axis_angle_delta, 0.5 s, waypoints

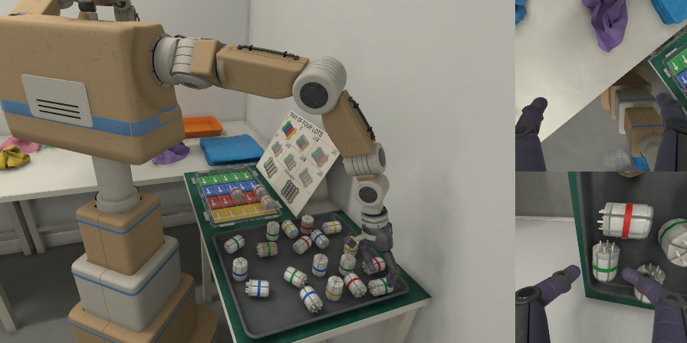R 22 -787 67, -6 -29 -96, 79 57 -22, 50, tips 0 -33 146, 0 33 146. L 413 229 373, 0 0 -100, 0 -100 0, 126, tips 0 75 146, 0 -74 147. Base. Camera -632 -662 634, 85 28 -45, 34 -94 5

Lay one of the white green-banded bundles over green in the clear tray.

right position: 0.0 -0.2 -3.3; rotation: 0.28 -0.42 0.86 0.9; gripper: 5.0; thumb: 0.0 0.0 0.0; index: 0.0 0.0 0.0
left position: 0.1 0.0 0.0
base: 0.0 0.0 0.0
